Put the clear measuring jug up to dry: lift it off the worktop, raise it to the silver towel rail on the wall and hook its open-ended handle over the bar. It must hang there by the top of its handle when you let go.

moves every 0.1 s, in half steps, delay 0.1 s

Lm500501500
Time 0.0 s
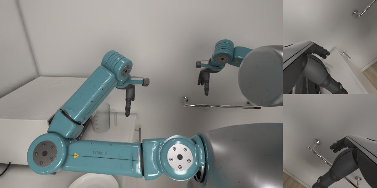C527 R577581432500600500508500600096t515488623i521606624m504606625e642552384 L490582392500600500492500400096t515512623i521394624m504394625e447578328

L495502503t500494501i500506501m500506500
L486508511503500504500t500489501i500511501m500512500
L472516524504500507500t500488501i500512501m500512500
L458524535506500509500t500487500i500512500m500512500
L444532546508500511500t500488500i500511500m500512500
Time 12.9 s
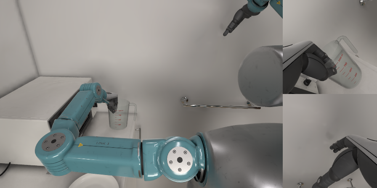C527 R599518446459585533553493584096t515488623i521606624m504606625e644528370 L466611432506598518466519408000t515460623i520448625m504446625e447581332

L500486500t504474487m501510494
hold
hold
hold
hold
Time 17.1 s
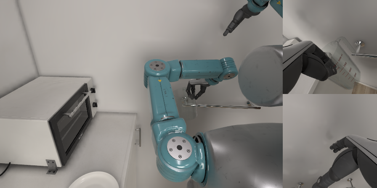C527 R599518446459585533553493584096t515488623i521606624m504606625e644528370 L571593432500599515574510433000t515460623i520448626m503447625e518550393

L581496506501480496500t502475489m501511494e603490485
L575496505501482496500e593504485
L562498506501486496500
L544498505502490498500
L525498501502494500500
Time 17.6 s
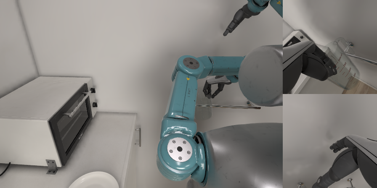C527 R599518446459585533553493584096t515488623i521606624m504606625e644528370 L591592433501599515585507447000t515460624i520448625m502448624e543547389

L508498500
hold
hold
hold
L501506504502504498500
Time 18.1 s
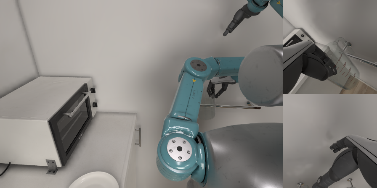C527 R599518446459585533553493584096t515488623i521606624m504606625e644528370 L594592434501599516586507450000t515460624i519448625m502448624e548548388

L502514508504510497500t501474488m503509494
L502528512505514495500
L504544509507516494500
L503556504505512497500t501475488m500511493e476540521
L501562496e486546519
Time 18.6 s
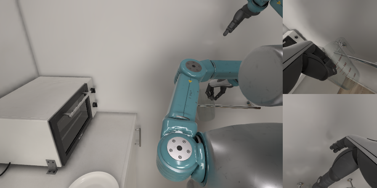C527 R599518446459585533553493584096t515488623i521606624m504606625e644528370 L595598436506598519582506442000t515460624i520448626m505447624e544550390

L499566494e493544514
L499564494i499521490m503509495e495548513
L499558496502500500500e498548513
L500550498
L499544496506500499500t500475488i498519491m500512493e497532507
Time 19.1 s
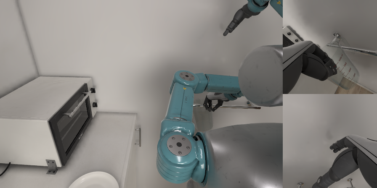C527 R599518445459585533553493584096t515488623i521606624m504606625e644528370 L595614435507598520580507441000t516460624i521449626m505447624e542563395

L501540496510500500500e497542507
L501538496512500500500e499550506
L502538498514500499500e499550504
L500536500516500499500e496548503
L500536502516500499500e498548500
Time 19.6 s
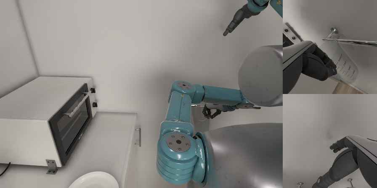C527 R599518446459585533553493584096t515488623i521606624m504606625e644528370 L595625434508596528580511441000t515460624i520449625m503447624e541574396

L501538504514500499500i499519490m502510494e498548498
L501538506514500499500e502550498
L502536508514500499500e499550496
L502532510512502500500t500473487i498516492m500511494e499546494
L502524510510502498500e499534494
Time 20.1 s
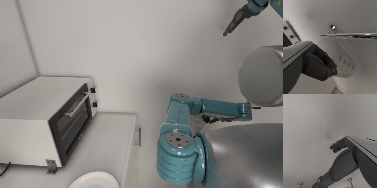C527 R599518446459585533553493584096t515488623i521606624m504606625e644528370 L595634436508591541580518443000t516461624i522450625m506448624e541587396

L501518506506500499500e499524496
Lt500475489i499515493m498510494e502514498
Lt500481492i500512495m498508495
L500500500i499510496m499507496
L500500500500500500500t499479491i497507497m501505497
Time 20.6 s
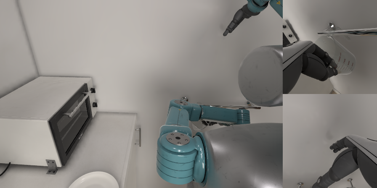C527 R599518446459585533553493584096t515488623i521606624m504606625e644528370 L596638438509588546580521444000t516463624i523451625m503449623e541592395

Li499509496
Lt499489497i499505498m501503499
Lt500501500i500501500m500501500
Lt500501500i500499500m500499500
Lt500502500m499498500
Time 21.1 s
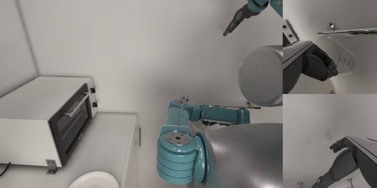C527 R599518446459585533553493584096t515488623i521606624m504606625e644528370 L596638438509588546580521444000t515463625i521449625m504448624e541592395

Lt500501500i500498500
Lt500502500i500497500m500497500
Lt500506500i500489500m500493501
Lt500504500m501493501
Lt500502500m501494501
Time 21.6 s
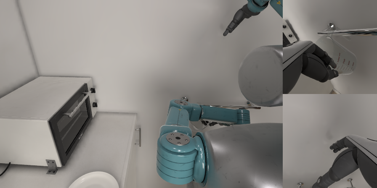C527 R599518446459585533553493584096t515488623i521606624m504606625e644528370 L596638438509588546580521444008t515467625i521445625m503444624e541592395

hold
hold
hold
L500496498t500504499i500495500m500494500
L499488494t500510499i500490500m500489500
L500474488498500500500t500515500i500485500m500484501
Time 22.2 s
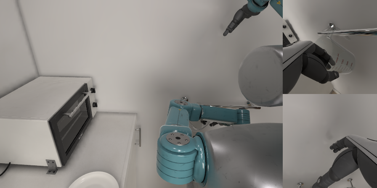C527 R599518446459585533553493584096t515488623i521606624m504606625e644528370 L596638437509588546580521444019t515470625i521436625m504437625e541592395

L498458480494500501500t500518500i500483500m500483500e497466507
L498444472494500501500t500518500i500482500m500482500e498434509
L498432468494500501500t500519500i500482500m500482500e497410507
L497428466492500500500t500518500i500483500m500482500e500404502
L497426464490500500500t500516499i499487500m500483500e499406496
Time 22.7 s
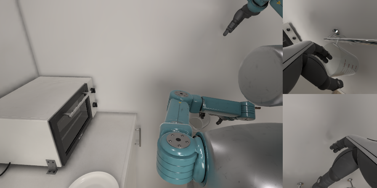C527 R599518446459585533553493584096t515488623i521606624m504606625e644528370 L595626432509590543580519443069t515495624i522411626m504410625e540580396

L497430466492500502500t500511499e500418492
L498436470494500501500i500494499e504432489
L499450476494500501500e502448489
L499464484e500464492
L500480492496500501500e501478496
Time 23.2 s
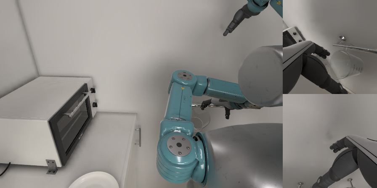C527 R599518446459585533553493584096t515488623i521606624m504606625e644528370 L594609423508592537580516442096t515512623i521396625m504394625e540560395

Le502494498
hold
hold
hold
hold
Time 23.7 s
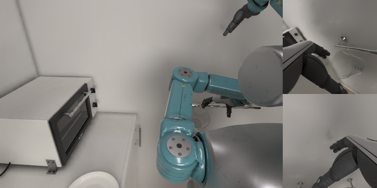C527 R599518446459585533553493584096t515488623i521606624m504606625e644528370 L594607422508593535580515442096t515512623i521396625m504394625e540558394

hold
hold
hold
hold
hold
